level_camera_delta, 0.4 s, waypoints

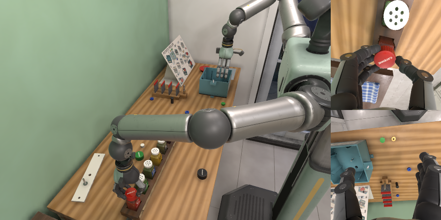R 321 589 1157, -1 100 0, -37 0 -93, 126, tips 0 -75 145, 23 74 147, 0 74 147, -23 74 147. L -171 739 461, 0 100 -5, 98 -1 -21, 40, tips 0 28 145, 23 -19 146, 0 -30 147, -23 -20 145. Base. Camera 859, -3 60 80, 100 5 0

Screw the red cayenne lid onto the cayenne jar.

R499500500 L500502498501603499485t500488496i500503499m500512498r500505498 B500500500
